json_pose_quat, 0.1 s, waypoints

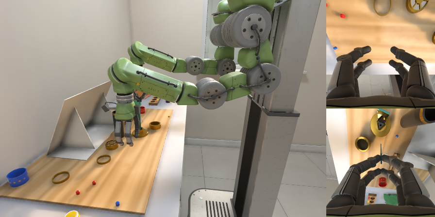R 520 -77 980, 1 0 -100, 97 23 1, 0, tips 18 -5 146, 18 9 146, -18 6 145, -18 -6 145. L 467 265 925, 0 0 -100, -2 -100 0, 43, tips 19 30 146, 18 -30 147, -18 -30 147, -18 30 146. Base. Camera 241 829 1260, 15 -93 -34, -99 -15 -2
{"right": {"position": [0.520, -0.077, 0.980], "rotation": [0.005, 0.619, 0.785, 0.004], "gripper": 0.000, "thumb": [0.018, -0.005, 0.146], "index": [0.018, 0.009, 0.146], "middle": [-0.018, 0.006, 0.145], "ring": [-0.018, -0.006, 0.145]}, "left": {"position": [0.467, 0.265, 0.925], "rotation": [0.001, 1.000, -0.009, -0.002], "gripper": 0.043, "thumb": [0.019, 0.030, 0.146], "index": [0.018, -0.030, 0.147], "middle": [-0.018, -0.030, 0.147], "ring": [-0.018, 0.030, 0.146]}, "base": [0.000, 0.000, 0.000]}

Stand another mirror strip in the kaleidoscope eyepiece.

{"right": {"position": [0.475, -0.026, 0.983], "rotation": [0.001, 0.569, 0.822, 0.003], "thumb": [0.018, 0.005, 0.141], "index": [0.018, -0.006, 0.139], "middle": [-0.018, -0.006, 0.139], "ring": [-0.018, 0.006, 0.139]}, "left": {"position": [0.467, 0.264, 0.924], "rotation": [0.001, 1.000, -0.013, 0.000], "gripper": 0.044, "middle": [-0.018, -0.030, 0.146]}, "base": [0.000, 0.000, -0.001]}
